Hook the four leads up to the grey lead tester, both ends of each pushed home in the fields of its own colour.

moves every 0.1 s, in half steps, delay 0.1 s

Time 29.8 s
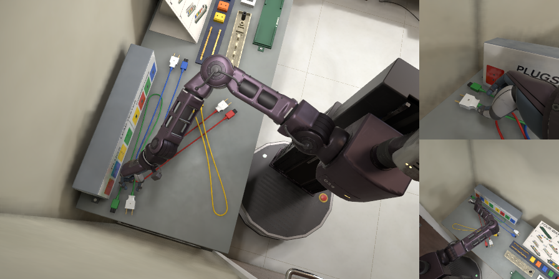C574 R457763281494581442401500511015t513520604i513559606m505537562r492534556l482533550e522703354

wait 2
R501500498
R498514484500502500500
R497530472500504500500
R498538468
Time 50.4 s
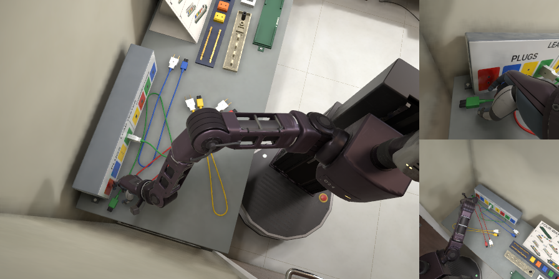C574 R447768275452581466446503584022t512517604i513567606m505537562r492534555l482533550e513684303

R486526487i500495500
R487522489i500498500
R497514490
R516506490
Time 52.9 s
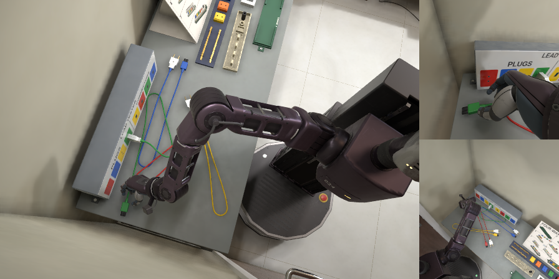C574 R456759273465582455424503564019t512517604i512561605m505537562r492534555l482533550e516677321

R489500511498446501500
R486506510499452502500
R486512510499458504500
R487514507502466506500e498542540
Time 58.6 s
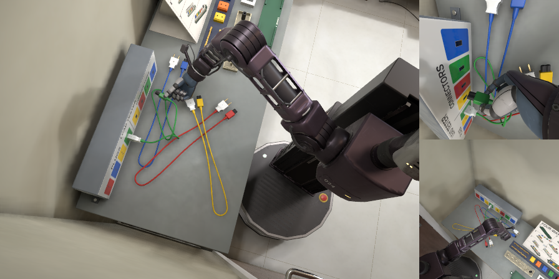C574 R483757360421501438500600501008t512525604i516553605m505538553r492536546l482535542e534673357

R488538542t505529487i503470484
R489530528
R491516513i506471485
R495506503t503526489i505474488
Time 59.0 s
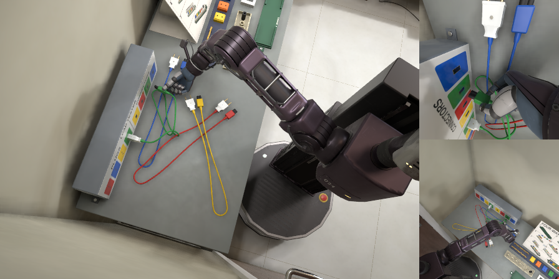C574 R480763367421500439500600500008t513524604i513552605m505538553r492536547l482535542e531682359

Rt502518494i503481493m500500499
Rt501513496i502486495
hold
hold
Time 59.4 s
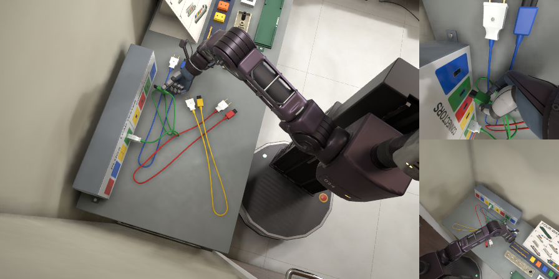C574 R480763367421500439500600500009t514524604i513553605m505538552r492536546l482535542e531682359

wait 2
R499498498
hold
R499500496
hold
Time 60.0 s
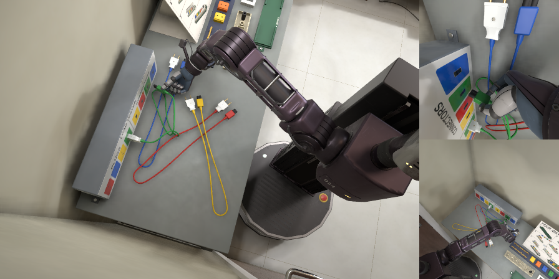C574 R480763367421500439500600500009t514524604i513553605m505538552r492536546l482535542e531682359

hold
hold
hold
R496498499502492501500
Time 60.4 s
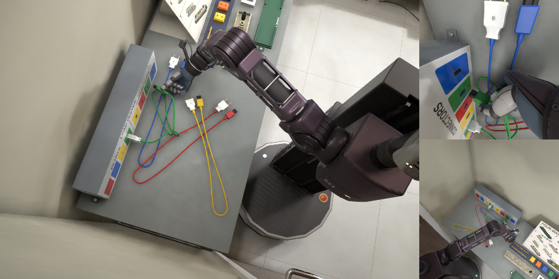C574 R480763367421500439500600500009t514524604i513553605m505538552r492536546l482535542e531682359

R490498501505484503500
R486498502505480503500
R488498501505482503500
R492498500504488501500
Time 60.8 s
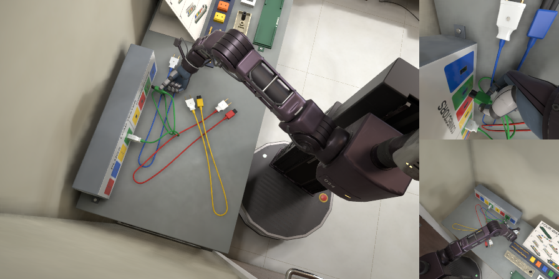C574 R477763367428501430499600503009t514524604i513553605m505538552r492536547l482535542e530685359

R494498500
hold
Rt499514496m500500501
hold
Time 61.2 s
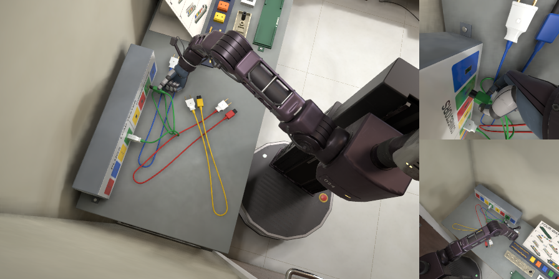C574 R477763367430502429498600504009t514524604i513553605m505538552r492536547l482535542e529686359

hold
hold
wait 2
R497498497
R491500498499500498500
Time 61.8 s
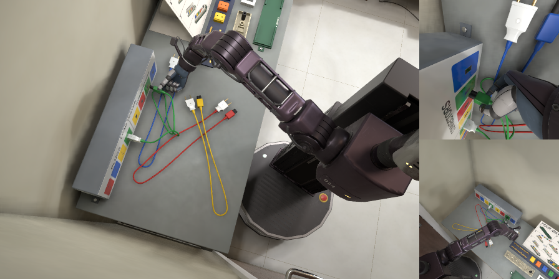C574 R477763367430502429498600504009t512523604i513553605m505538553r492536546l482535542e529686359

R489500499
R490500501
R490498503
R493498504
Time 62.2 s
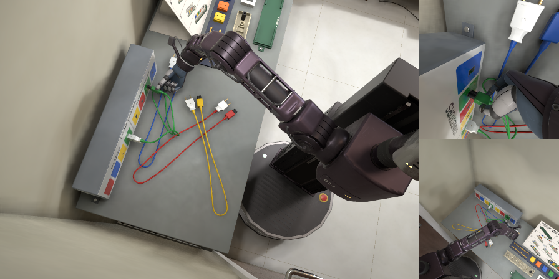C574 R474763367430502429499600504009t512523604i513553605m505538553r492536546l482535542e529687359

R494498502
Rt503517495i503483494
Rt504520493i504479492
Rt504522492i504476490
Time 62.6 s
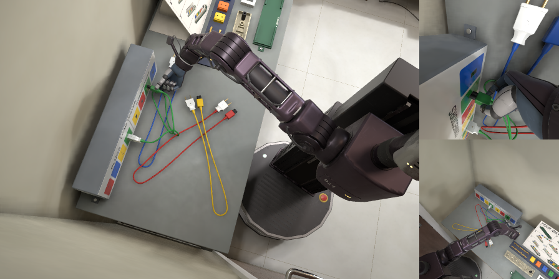C574 R474763368430502429500600504009t511524604i513553605m505538553r492536547l482535542e529688359

Rt504525490i504473488
Rt505526489i503470485
Rt505527488i503468484
R498496499t506528487i505469484
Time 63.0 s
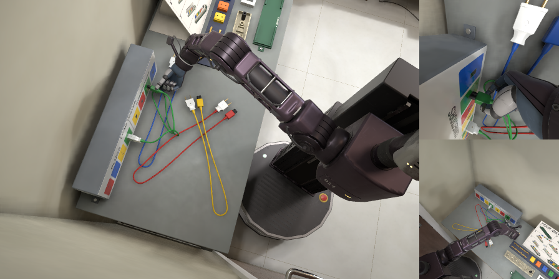C574 R474764368430502429500600504008t511525604i513553605m505538553r492536547l482535542e529688359

hold
hold
R505496497
R515496494
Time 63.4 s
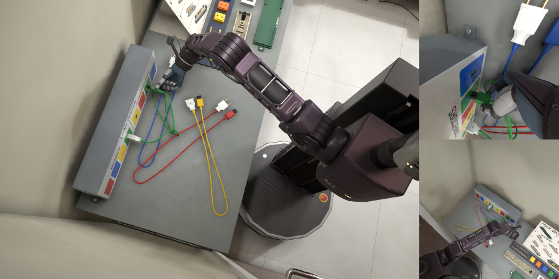C574 R474764368430502429500600504007t511526604i513554605m505538553r492536547l482535542e529688359

R519498493
R519498495t504521492i504476490
Rt503512496i502484494m500500499
Rt502511497i502485495
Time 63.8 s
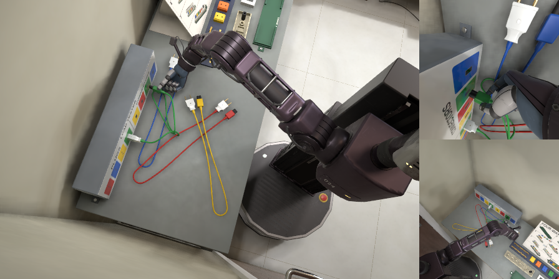C574 R477763367430502429499600504008t514525604i513553605m505538553r492536546l482535542e529686359

R499500498t500512496
Rt499513496
hold
hold
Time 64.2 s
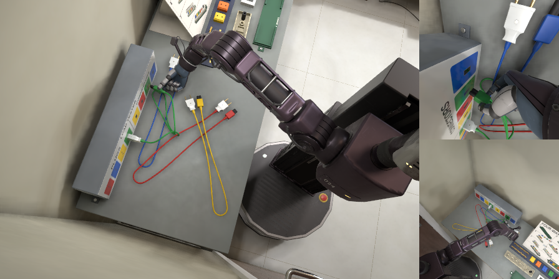C574 R477763367430502429499600504009t515524604i513553605m506538552r492536547l482535542e529686359

hold
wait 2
R492500494505500505500
R487500489508500508500
R485498490508500506500
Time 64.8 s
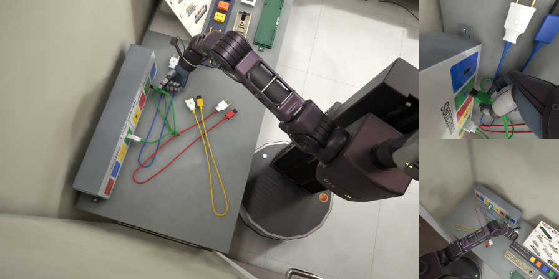C574 R476763367430502429497600506009t515524604i513553605m506538552r492536547l482535542e529686359

R488498495t498513496m500500501
R491498504
R491498506
R493498506t501516495i503482494
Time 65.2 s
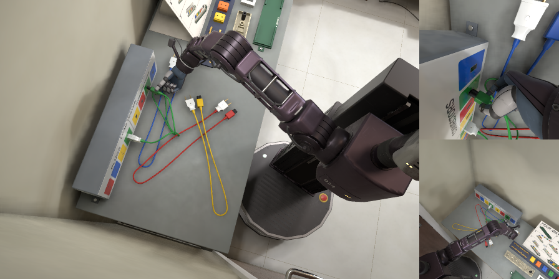C574 R474763366430503429496600508009t512524604i513553605m506538553r492536547l482535542e529686359

Rt503520494i504479492
R498500499501500502500t505523492i505476490
Rt505526490i504474488
Rt506527488i504471485
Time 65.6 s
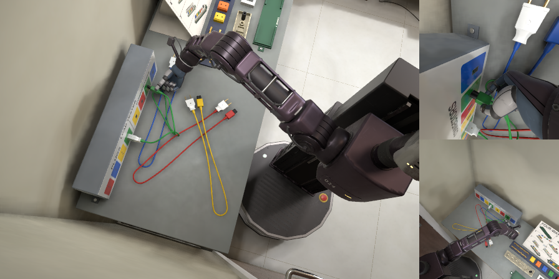C574 R473764367430502429495600508008t511524604i513553605m506538553r492536547l482535542e529687359

R499498498t505526489i505473487
Rt504522492i504477490
Rt503513496i502485495m500500499
Rt503515495i502483493
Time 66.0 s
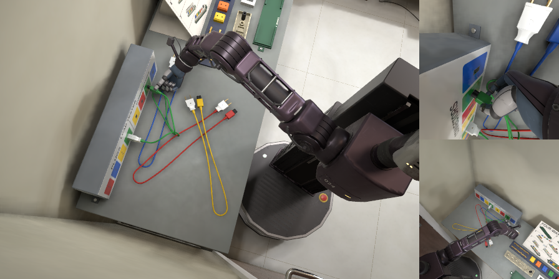C574 R473763367430502429495600508008t512525604i514553606m506538553r492536547l482535542e529687359

R499498504t503517495i502481493
R499498511499500498500t503511497i502488496
R496498509t503512497
R492498502t504515496i503486495m500500501
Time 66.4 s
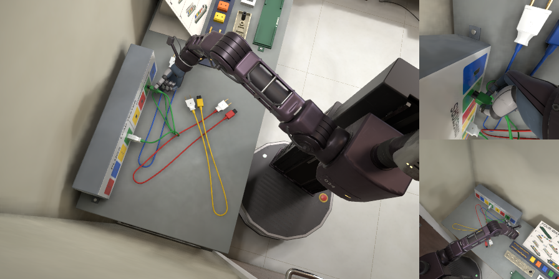C574 R473763368430503429496600508010t512523604i513553605m506538552r492536547l482535542e529688359

R490496501t504517495i503483494
R488496501t504519494i503481493
R496498499t504521492i503479491
R500500494t505523492i504477490
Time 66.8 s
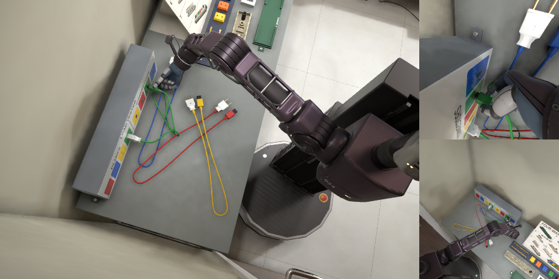C574 R472763369430503428496600508009t511524604i513553605m506538553r492536547l482535542e529688359

hold
Rt505522492
hold
hold
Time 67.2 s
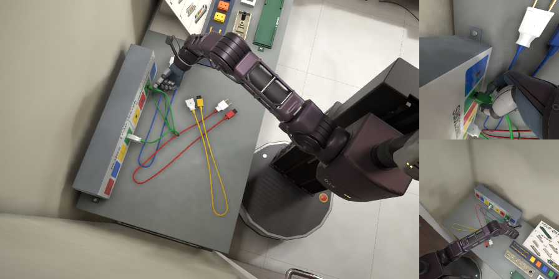C574 R472763368430503429496600507008t513524604i516553606m506538553r492536547l482535542e529688359

R499500498500500500500
hold
hold
R499498498
hold
R499500498
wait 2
Rt505521492
Rt502510497i499489496
Rt500499500i500501500
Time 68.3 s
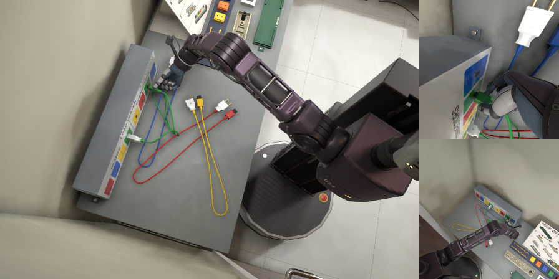C574 R473764368430502429496600507009t514524604i516553606m506538553r492536547l482535542e529688359

Rt500498500i501503500
Rt500496500i501504500
Rt500496500i501504500
hold
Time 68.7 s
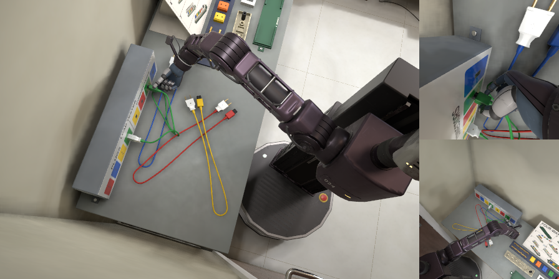C574 R472764368430503429496600507015t513520604i516557606m506538553r492536547l482535542e529688359

Rt500499500i499503500m500499503r500499502l500499502
Ri498502500m500500505r500499503l500498505
R511498495498504501500i497501499m500500505r500498506l500499503
R523496492496510499500m500500505r500499503l501498503
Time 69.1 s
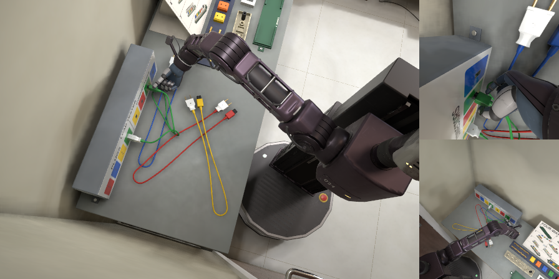C574 R473764368429502429496600507017t513519604i515560606m506537557r492535550l482533546e529688359

R530494490493514496500i498500500m500500504l501499503
R528494490490516494500m500499504r500500502
R519488493491514496500l500500503
R507476496493510498500l500500501
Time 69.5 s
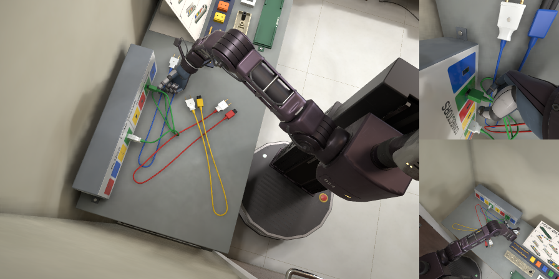C574 R478762367423500437499600501017t513519604i513560605m506536562r492534553l482532549e530683359

R492472500498506499500r500500502l500500501
R478478504
R472484505
R473486507r500499501
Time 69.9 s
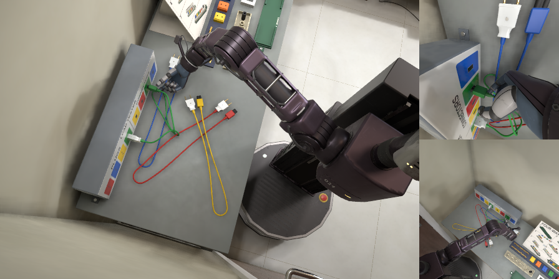C574 R476758368421501438501600500019t513519604i511564606m506536562r492534555l482532550e531680358

R469486506i502494499
R465484507t499500500i502490499
R466486505501502504500i503487499
R466484505i503486499
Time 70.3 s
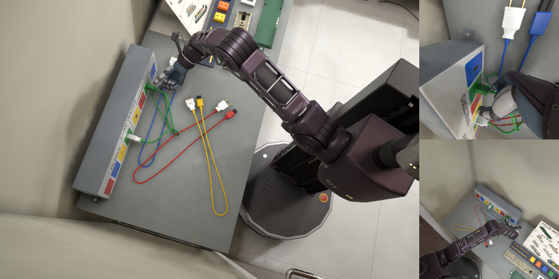C574 R474756369422502438503600499022t513519604i510570605m506536562r492533555l482532550e530681357

Ri504482499
Ri504479498
Ri505476497
Ri505473497
R468492502i505471496
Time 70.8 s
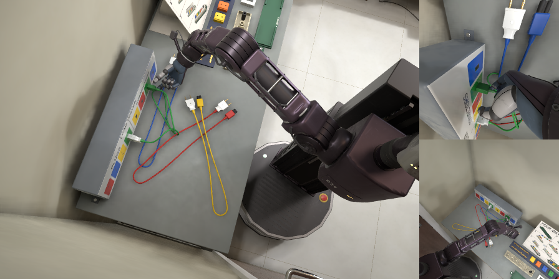C574 R474756369422503438505600499022t512519604i510571606m506536562r492533555l482532550e530680357

Ri506469495
Ri506468494
Ri506466492
Ri506464491
Ri506463490
hold
Ri507463489
Ri507463489
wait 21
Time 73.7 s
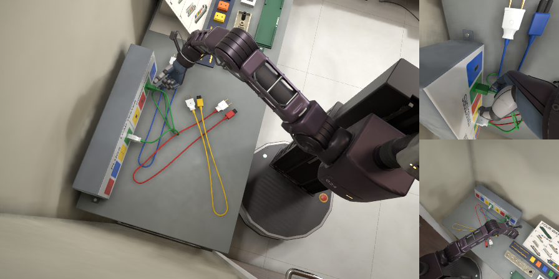C574 R474756369422504438506600499021t512519604i510569605m506536562r492533555l482532550e530680357

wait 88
R488498501t500501501i505487499
R506508500i503493500
R514508515t500501500i502494500
R523500531i501494500
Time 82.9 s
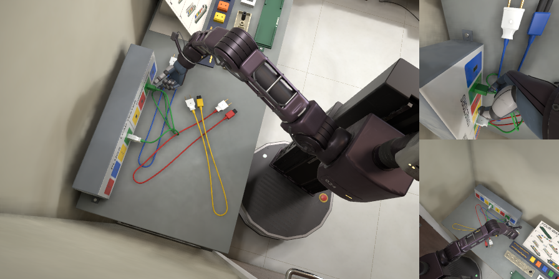C574 R475757369421501438503600499018t512519605i512563605m506536562r492533555l482532550e530681358

R538478535t500505499i501495500
R548462525502502501500t501516496i502486497m500500498r500501498l500501499e526470514
R535464499507508496500t503527491i504476492m500500497r500500497l501500498
R516478475512518491500t500495501i500502501m500500501r500500501l500500501
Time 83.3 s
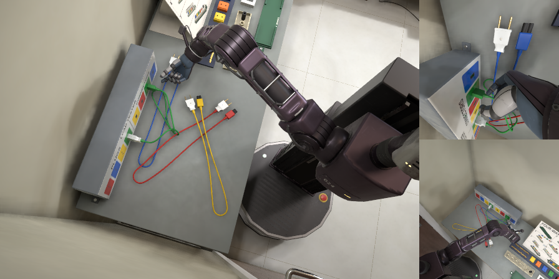C574 R482753375420501440501600501003t513529603i514553604m506536561r492534554l482533549e535675359

R505490464522528482500i498510503l500500501
R507494463528536474500t499484504i498512503r500500502
R514494465531542469500i499505500
R517494464533544467500
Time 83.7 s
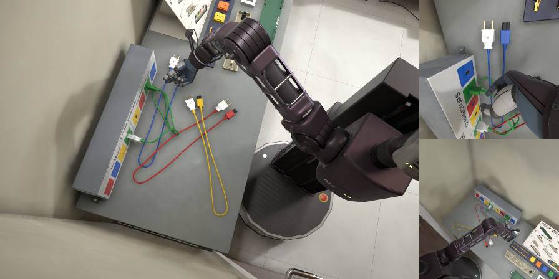C574 R483752370411520459516598514013t513521605i513557605m506536563r492534556l482533550e536661349

R518496466532542465500
R520500466532540463500
R521502463532540463500
R523504463529538461500
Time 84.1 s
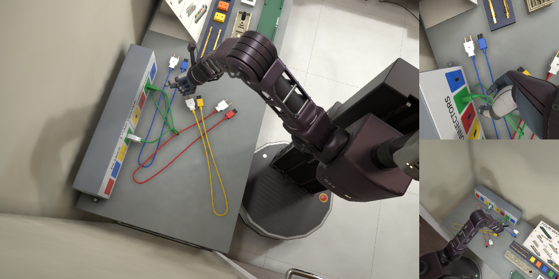C574 R487752364412548493545586525015t513520605i513559605m506536563r492534556l482533550e534653330

R523504463529536459500
R522502467530536459500
R526504466532532456500
R531508461531530453500e465530486
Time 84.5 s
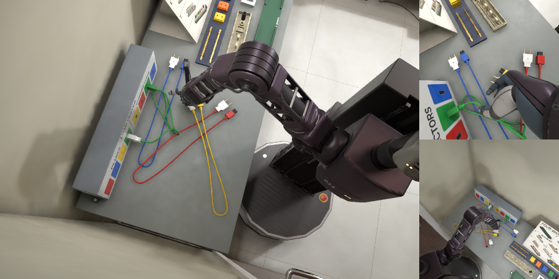C574 R492754358431568526573564526015t513520605i513559605m506536563r492534556l482533550e534652328

R534512456530524451500e457540485
R536514457532518450500e450550476
R538518463533508452500e450558476
R536520466532502458500e454558475
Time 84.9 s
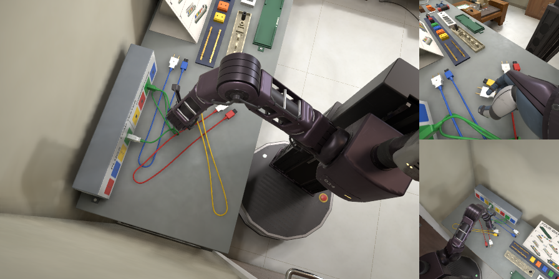C574 R500757351462578550592530524015t513520605i513559605m506536563r492534556l482533550e525661323

R532520473528494466500
R527520478524488473500
R520524489516490483500
R515526496508494492500
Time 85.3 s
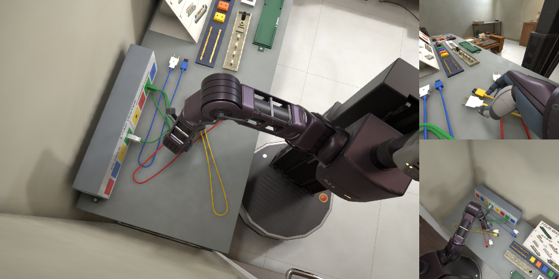C574 R506761346476574563595503532015t513520605i513559605m506536563r492534556l482533550e518670317

R508518500
R504508501499498498500
hold
hold
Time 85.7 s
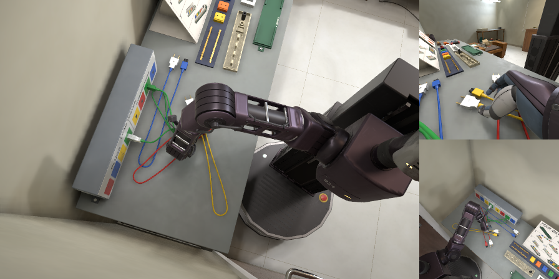C574 R507764346477573564594500534015t513520605i513559605m506536563r492534556l482533550e517672316

hold
hold
hold
R502498501
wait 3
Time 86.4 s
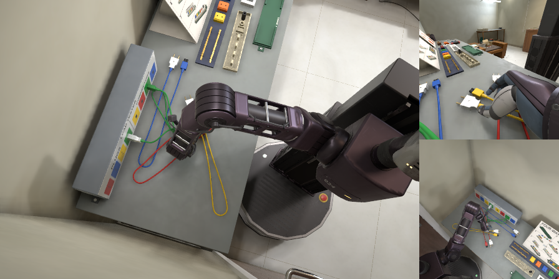C574 R507764346477574564594500534015t513520605i513559605m506536563r492534556l482533550e517672316

R499518504
R496534509
R494540516
R493532520
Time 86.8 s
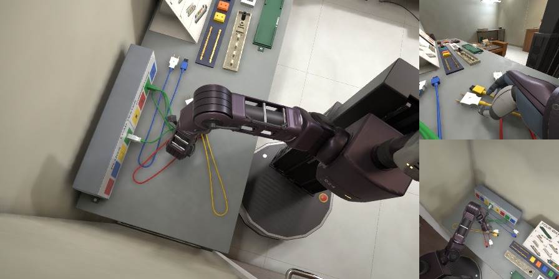C574 R506770348478573564594500533015t513520605i513559605m506536563r492534556l482533550e515677317

R494520522501500502500
R495510520
R496502516
R497500513500500500500
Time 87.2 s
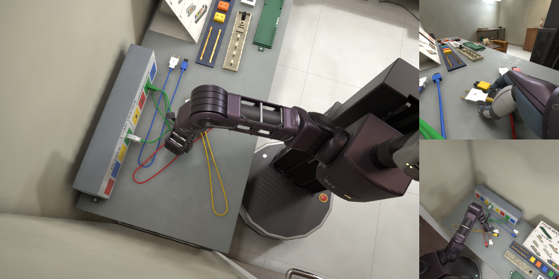C574 R505772352477573564594500533015t513520605i513559605m506536563r492534556l482533550e514680319

R498500509r499500500
hold
hold
hold
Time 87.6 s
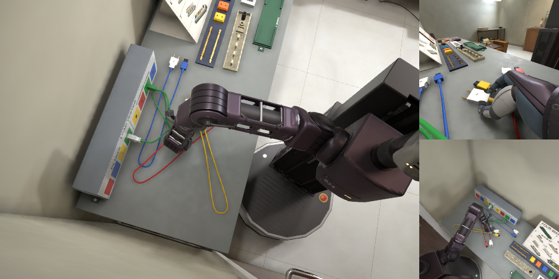C574 R504773353477573564594500533015t513520605i513559605m506536563r491533556l482533550e514680320

R502498499t500506500i500496500
hold
hold
Rt500505500i500496500
Rt500505500i500496500
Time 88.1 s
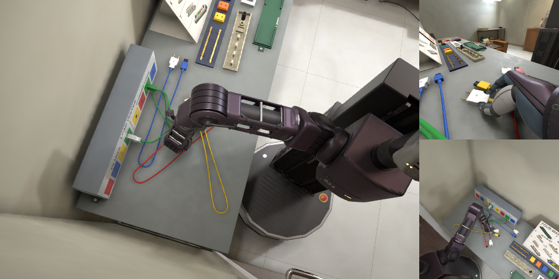C574 R504772353477573564594500533007t513526605i513555605m506536563r491533556l482533550e514680320

Rt500502500i500499500
Rt501517494i502485495m500500498r500501499l500500499
Rt503530486i505471487m500500497r500500497l500500498
Rt505537479i507464480l501500498
Rm500500497r500500498l501501498
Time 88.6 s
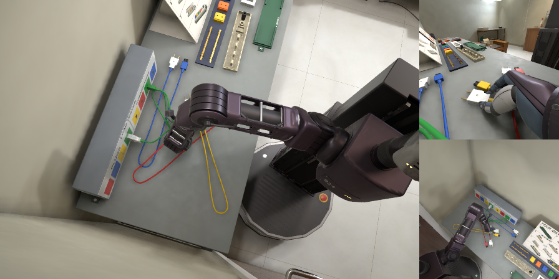C574 R504772353477573564594500533004t512529604i513554605m506536561r491534554l482533549e514680320

R499488498m500500497r500500498l501501498
R494470500r500500498
R489456497495492503500m500500497r500500498l500500498
R490452494486480510500
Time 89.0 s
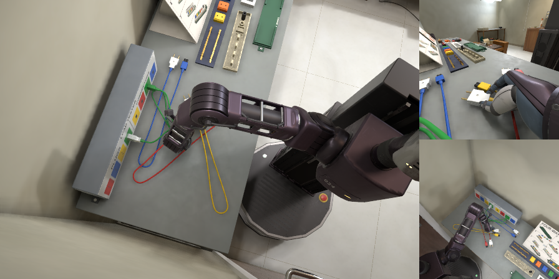C574 R503769353477573564594500534003t512530604i513554605m506536558r491534552l482534546e516676320

R491454490477470514500m500500497r500500498l500500498
R490458486472464518500
R489462482468464519500e554432541
R489466480466466519500m500501498r500501498l500501498e560444571
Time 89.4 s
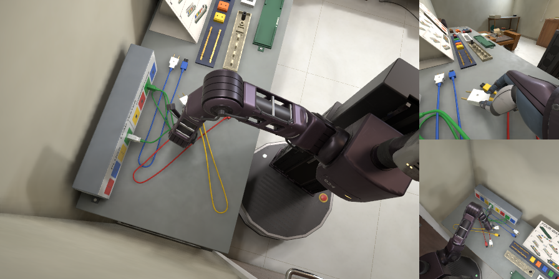C574 R500761350457579544584517551003t512530604i513554605m506536554r492534550l482534544e525661324

R488472478464468520500e562460593
R485476475462468520500e562472593
R484478471462470520500e560480577
R484480469460472521500e558484561
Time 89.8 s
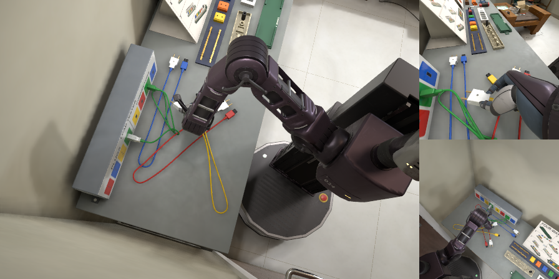C574 R496755345440579512567542561003t512530604i513554605m506537553r492534548l482535543e538654341

R485482467458476521500r500501499
R483486465456478522500
R480488464457482524500
R479492460455484524500
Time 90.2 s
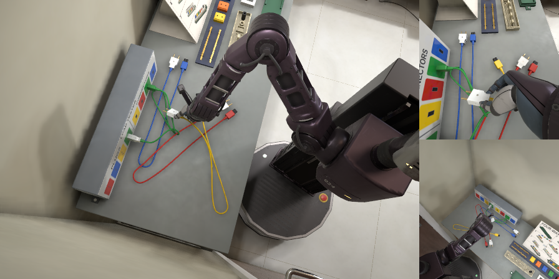C574 R492752337429567479549568554003t512530604i513554605m506537553r492535547l482535543e548653352

R481496458455488526500
R478500456456492528500
R476504455456494530500
R475506451459496532500
